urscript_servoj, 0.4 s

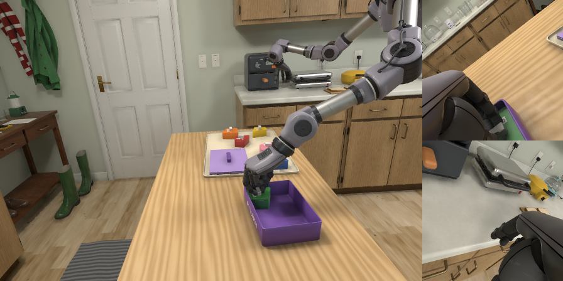R joints 40 16 62 154 104 -87, 585 -422 179, 5 -2 -100, -32 -95 0, 96, tips 15 -12 123, 26 105 124, 5 106 125, -16 106 122, -40 102 103. L joints -10 51 62 47 -24 16, 353 727 55, 4 3 -100, -85 -52 -5, 8, tips 16 -31 124, 21 -54 125, 5 -54 125, -12 -43 56, -28 -40 51. Torso joints 724. Base. Camera 130 1378 475, 46 -81 -36, -88 -47 -6
servoj([0.6933, 0.2751, 1.0890, 2.6907, 1.8223, -1.5183]) # right
rq_move(0) # right
set_thumb([0.015, -0.012, 0.123]) # right
set_index([0.026, 0.105, 0.124]) # right
set_middle([0.005, 0.106, 0.125]) # right
set_ring([-0.016, 0.106, 0.122]) # right
set_little([-0.040, 0.102, 0.103]) # right
servoj([-0.1728, 0.8819, 1.0789, 0.8117, -0.4192, 0.2823]) # left
rq_move(235) # left
set_thumb([0.016, -0.031, 0.124]) # left
set_index([0.021, -0.054, 0.125]) # left
set_middle([0.005, -0.054, 0.125]) # left
set_ring([-0.012, -0.043, 0.056]) # left
set_little([-0.028, -0.040, 0.051]) # left
set_torso([0.724])
set_base([0.000, 0.000, 0.0000])

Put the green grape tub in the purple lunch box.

servoj([-0.1867, 0.8953, 1.0965, 0.8086, -0.4226, 0.3039]) # left
rq_move(219) # left
set_thumb([0.016, -0.027, 0.124]) # left
set_index([0.021, -0.058, 0.125]) # left
set_middle([0.005, -0.058, 0.125]) # left
set_base([0.000, 0.000, 0.0001])
